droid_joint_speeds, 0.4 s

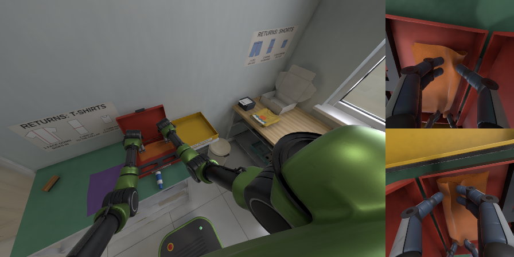R joints -11 34 60 -12 -55 -162, 726 -112 820, 0 0 -100, -100 7 0, 23, tips 0 -21 146, 12 19 147, -12 19 147. L joints -15 34 59 -14 -56 -158, 720 76 821, 0 0 -100, 100 5 0, 22, tips 0 21 145, 12 -19 147, -12 -19 146. Torso joints 612. Base. Camera 106 -34 1615, 59 -29 -75, -43 -90 0

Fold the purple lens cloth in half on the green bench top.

[-0.02, -0.07, 0.32, 0.01, -0.24, -0.03, 0.72, 0.000, -0.016, 0.000, 0.000, 0.014, 0.000, 0.000, 0.014, 0.000, 0.01, -0.08, 0.33, 0.03, -0.23, -0.05, 0.72, 0.000, 0.012, 0.000, 0.000, -0.014, 0.000, 0.000, -0.014, 0.000, 0.000, 0.000, 0.000, 0.000]
